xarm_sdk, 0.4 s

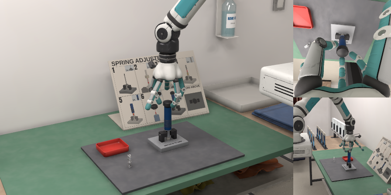R 522 314 939, 0 0 -100, -70 -72 0, 44, tips 0 -30 147, 113 -37 129, 18 24 147, -17 24 146, -112 -36 130. Camera -653 934 1417, 86 -39 -33, -42 -91 -2
arm.set_servo_cartesian([522.3, 314.1, 939.4, 179.9, 0.2, -44.3])
arm.set_gripper_position(235)
arm.move_thumb(0.0, -29.9, 146.7)
arm.move_index(113.2, -36.6, 128.7)
arm.move_middle(17.7, 24.3, 146.6)
arm.move_ring(-17.4, 23.8, 146.4)
arm.move_little(-112.1, -36.2, 129.8)

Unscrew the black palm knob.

arm.set_servo_cartesian([522.1, 314.2, 939.6, 180.1, -0.2, -43.2])
arm.set_gripper_position(166)
arm.move_thumb(0.0, -23.6, 146.7)
arm.move_index(113.2, -36.5, 128.8)
arm.move_middle(13.1, 17.7, 146.6)
arm.move_ring(-13.3, 17.7, 146.4)
arm.move_little(-112.4, -36.3, 129.5)
